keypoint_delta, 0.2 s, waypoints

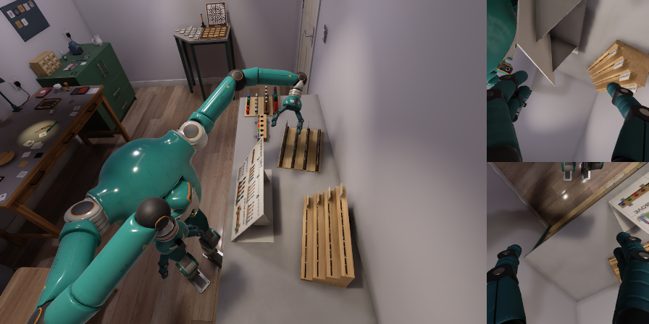R -232 675 247, 0 100 0, 61 0 79, 126, tips 0 -75 146, 12 74 147, -12 74 147. L 140 740 840, -31 57 -76, 92 37 -10, 109, tips 0 64 145, 12 -62 147, -12 -62 147. Base. Camera 1041, -6 76 65, 100 8 0

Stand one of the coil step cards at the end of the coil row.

R499499501 L493518556536522533540499459t500500500i500500500m500500500 B500500500
